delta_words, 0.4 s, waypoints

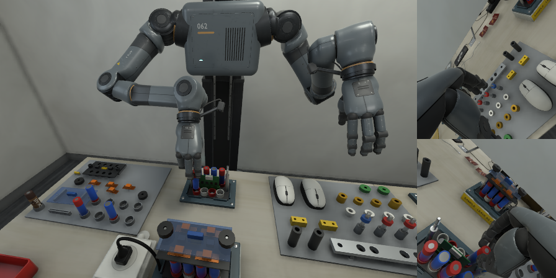R -43 350 402, 1 100 1, -4 1 -100, 10, tips 16 33 123, 25 59 125, 6 59 124, -14 43 56. L 356 243 411, 28 96 10, 21 -16 96, 96, tips 17 13 122, 29 -106 123, 6 -107 125, -18 -107 121. Base. Camera 1190, -1 52 85, 100 2 0

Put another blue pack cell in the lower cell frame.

R down 3 away 1 tipnear 1 close 10t501511497i499493498m500495498r500500500 L right 0 B500500500
